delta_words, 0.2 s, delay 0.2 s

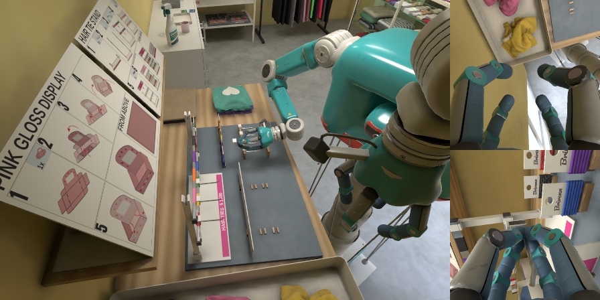R 42 710 716, -97 25 -6, 22 68 -70, 0, tips 0 -7 124, 7 0 123, 0 7 124, -7 0 124. L 179 309 176, 0 100 0, -56 0 83, 42, tips 0 28 123, 28 0 123, 0 -28 123, -28 0 123. Base. Camera 861, -2 72 69, 100 3 0

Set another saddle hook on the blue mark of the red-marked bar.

R left 52 up 25 near 78 tipleft 3t500506497i496499498m500493496r507499497 L right 0 close 1i501500500m500499500r499500500 B500500500
